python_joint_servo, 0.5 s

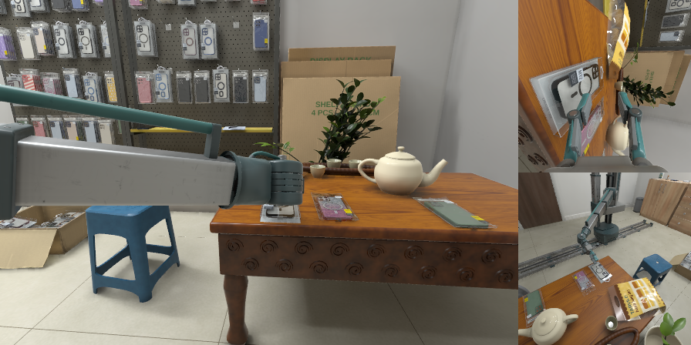R joints 53 78 204 198 -106 52 0, 766 -675 476, 94 1 -34, 34 0 94, 44. Torso joints 245. Base. Camera 149 -679 679, 96 9 -26, 9 -100 -1
arm.servo_j([0.933, 1.360, 0.204, 0.198, -1.854, 0.915, 0.001])
arm.gripper.move(0.044)
torso.move(0.245)
base.move(0.000, 0.000, 0.000)

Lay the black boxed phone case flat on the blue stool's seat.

arm.servo_j([0.928, 1.338, 0.208, 0.201, -1.837, 0.903, -0.025])
